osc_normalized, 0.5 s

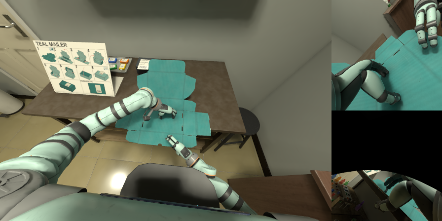R 297 10 1, 53 60 -59, 40 44 80, 44, tips 12 11 105, 18 67 105, 3 68 105. L 433 37 14, 1 -1 -100, -21 98 -2, 56, tips 13 -5 104, 18 -73 105, 4 -73 105. Base. Head 6 50. Camera 127 7 559, 54 7 -84, 10 -99 -1

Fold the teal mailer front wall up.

[0.070, 0.032, 0.362, -0.094, 0.088, -0.008, -0.09, 0.000, 0.000, 0.000, 0.000, 0.000, 0.000, 0.000, 0.000, 0.000, 0.000, 0.001, 0.000, 0.000, 0.000, 0.000, -0.34, 0.000, 0.000, 0.000, 0.000, 0.000, 0.000, 0.000, 0.000, 0.000, 0.000, 0.000, 0.000, 0.000, 0.000]
